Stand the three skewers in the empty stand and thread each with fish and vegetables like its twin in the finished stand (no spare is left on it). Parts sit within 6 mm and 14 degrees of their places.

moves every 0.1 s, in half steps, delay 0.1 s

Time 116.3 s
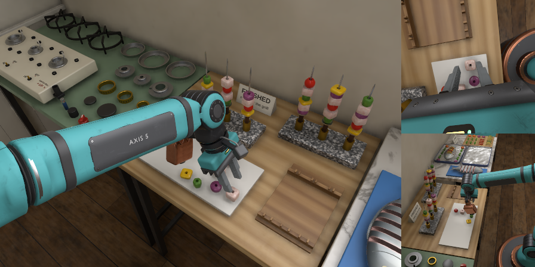C547 R514670360530593480443501418038

hold
hold
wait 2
R500516500500508500500
R500536500500514500497
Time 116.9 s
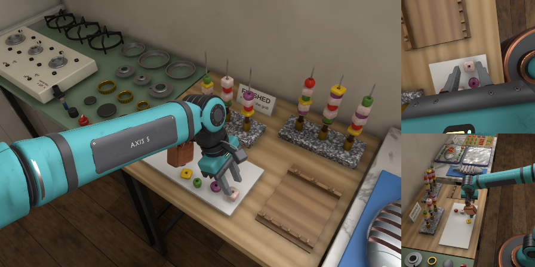C547 R514671359530593480443501418038

R500552500498514501500
R497550499
R496532497
hold
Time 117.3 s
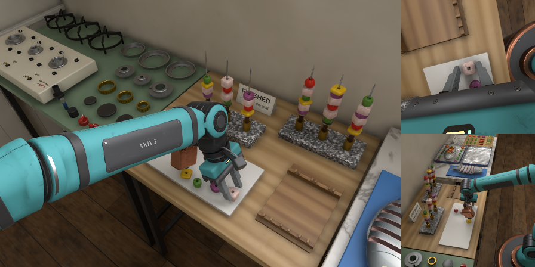C547 R514679360528593477437500423038

R499502498502500499497
R500498500
R500498500500500500497
hold
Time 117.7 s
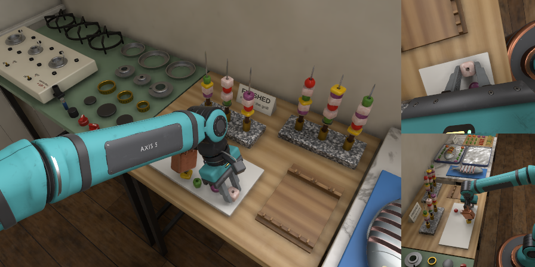C547 R514681359528593477437500423032

hold
R497498499500500500497
hold
hold
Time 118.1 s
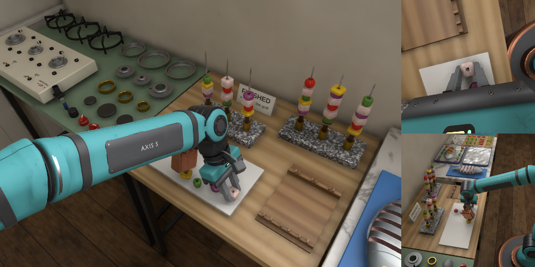C547 R514681360528593477437500423028

R500474500
R497446504502498499500
R493414526502486499500
R485398550500472500500
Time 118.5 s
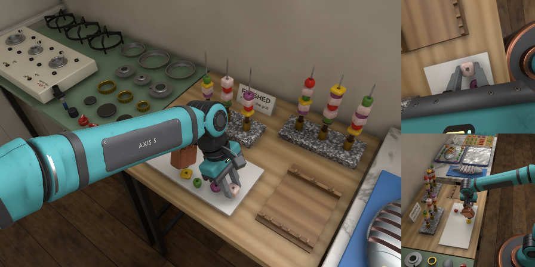C547 R514676360528593478437500422028

R478394582500458500500
R473400603500448500500
R470406614500442500500
R469408616500440500500
